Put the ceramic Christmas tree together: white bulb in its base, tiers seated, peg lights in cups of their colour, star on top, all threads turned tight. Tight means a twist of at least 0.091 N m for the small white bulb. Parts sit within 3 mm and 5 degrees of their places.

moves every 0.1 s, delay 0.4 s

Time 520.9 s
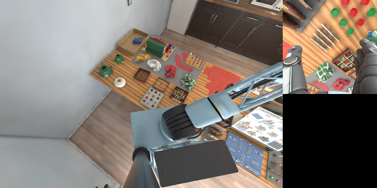C565 R666734330500600500401500484152t500408676i530590678m500590678r470590678e644554303

hold
B498500504
B492500515
B484500530
R499499500 B477499545
B471498557
R499500501 B466498566
R499500501 B462498570
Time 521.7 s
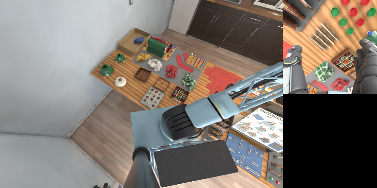C565 R666734329500600500401500484152t500408676i530590678m500590678r470590678e644554303

B461498572
B462498572
B466498567
B470498558
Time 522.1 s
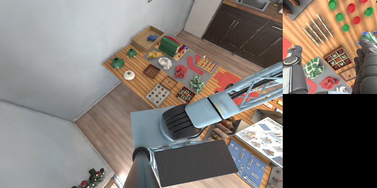C565 R666734330500600500401500484152t500408676i530590678m500590678r470590678e644554303

B476499546
R501500499 B483499531
B492499516
B502500507
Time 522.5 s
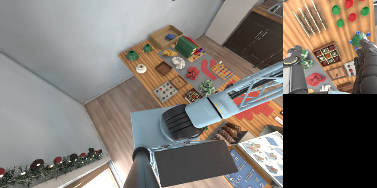C565 R666734330500600500401500484152t500408676i530590678m500590678r470590678e643554304

R500501500 B516500507
B531500515
B545500522
B556501528
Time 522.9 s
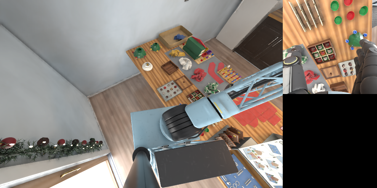C565 R666734330500600500401500484152t500408676i530590678m500590678r470590678e643554303

B562501531
R499499501 B564502532
B561501530
B555501527
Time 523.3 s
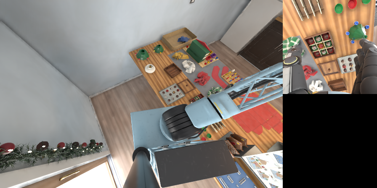C565 R666734330500600500401500484152t500408676i530590678m500590678r470590678e644554303

B545501521
B533501517
R501500498 B517500508
B506500499
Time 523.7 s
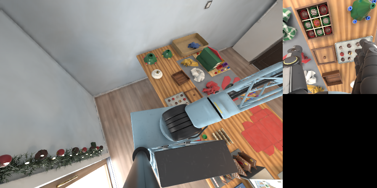C565 R666734329500600499401500484152t500408676i530590678m500590678r470590678e644554303

B503500491
B505500483
R499500502 B509500476
R499500501 B512500470
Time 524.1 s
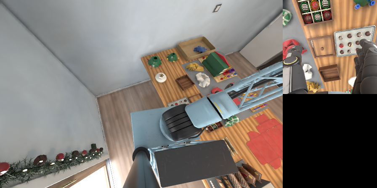C565 R666734329500600499401500484152t500408676i530590678m500590678r470590678e644554303

B514500463
R501500499 B516499456
B519499450
B522499445
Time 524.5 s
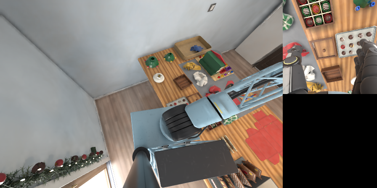C565 R666734330500600500401500484152t500408676i530590678m500590678r470590678e644554303

B524499440
B526498434
R500500499 B528498429
B529498426
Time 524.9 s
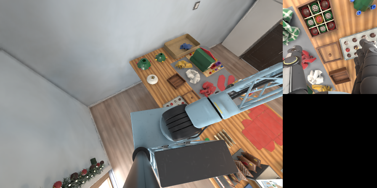C565 R666734330500600500401500484152t500408676i530590678m500590678r470590678e644554303

B530498423
B531498420
B532497417
B533497416
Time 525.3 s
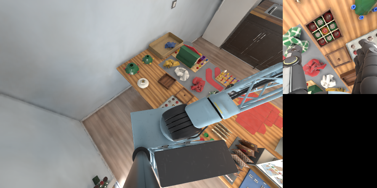C565 R666734329500600500401500484152t500408676i530590678m500590678r470590678e644554303

B534497415
B534497417
B533497415
B532497417
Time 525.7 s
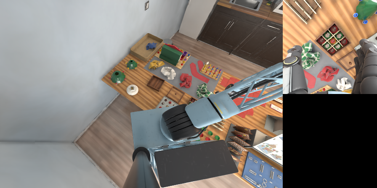C565 R666734329500600500401500484152t500408676i530590678m500590678r470590678e643554304

B532497419
B531497422
B530497425
B528498429
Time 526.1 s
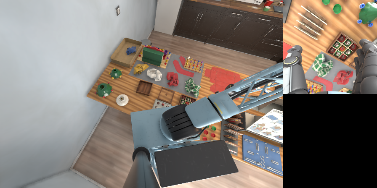C565 R666734329500600500401500484152t500408676i530590678m500590678r470590678e644554303

B527498433
B525498436
B523498440
B520498448
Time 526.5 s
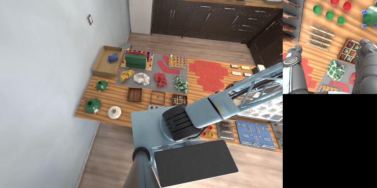C565 R666734329500600500401500484152t500408676i530590678m500590678r470590678e644554303

B518498454
B515499460
B513499466
R499499501 B510499472
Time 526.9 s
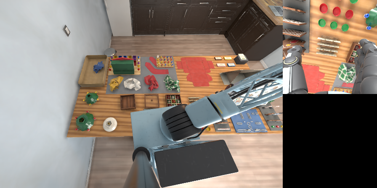C565 R666734329500600500401500484152t500408676i530590678m500590678r470590678e643554303

B508499479
B504499487
R499500501
hold
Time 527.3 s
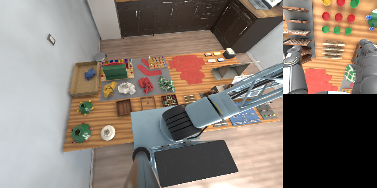C565 R666734329500600500401500484152t500408676i530590678m500590678r470590678e644554303

R500500500
hold
hold
hold
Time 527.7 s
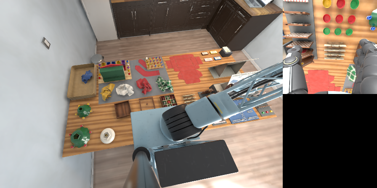C565 R666734330500600500401500484152t500408676i530590678m500590678r470590678e644554303

hold
hold
B500500500
Ri500507497r500507497
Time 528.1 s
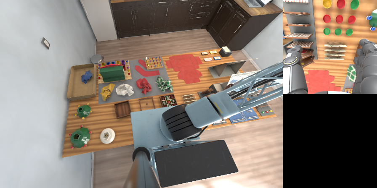C565 R666734330500600500401500484152t500408676i530590678m500590678r470590678e644554303

Ri500517491r500517491
Ri500523487r500523487
Ri500523486r500523486
Ri500516489r500516489
Ri500512491r500512491
Ri500508493r500508493
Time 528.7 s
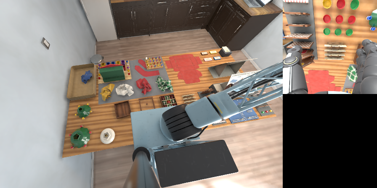C565 R666734330500600500401500484152t500408676i530604671m500590678r470604671e644554303

hold
R498499502t500502500m500498500
R491494512500497500500t500505500m500495500
R481489524500494500500
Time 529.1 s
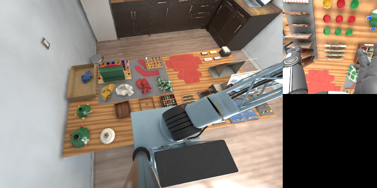C565 R666734330500600500401500484152t500407676i530622659m500590678r470622659e644554303

R470483537500492500500t500504500m500496500
R462480544500490500500t500504500m500496500
R457479546500489500500t500502500m500499500
R454479545500488500500t500505502i500499502m500491503r500499502
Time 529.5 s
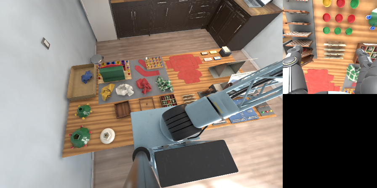C565 R662732334500600500402500480151t500412676i530624657m500586679r470624657e641553306

R451480543500488500500t500500499i500501500m500500499r500501500
R449480541500488500500t500501500i500500501m500499500r500500501
R447481538500488501500t500506501i500496504m500491501r500496504
R446481536500488501500t500500499i500499500m500501499r500499500
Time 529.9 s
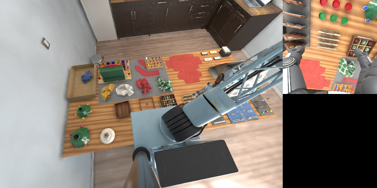C565 R644723354500600500407500464141t500415677i530625657m500580680r470625657e629545318

R444482533500488501500t500503501i500499500m500496501r500499500
R442483532500487500500t500498499i500502498m500506498r500502498
R440483529500487500500e462487519
R438484526500487501500e463488517
